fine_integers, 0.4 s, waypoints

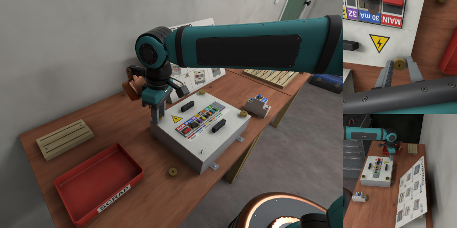R 696 8 83, 0 0 -100, -3 100 0, 32. Base. Camera 488 373 460, 31 -69 -66, -90 -43 3
69648,756,8344,-480,31389,12,3206,0,0,0

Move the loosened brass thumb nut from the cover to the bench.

69643,767,8372,12717,28716,5,3206,10,-15,0
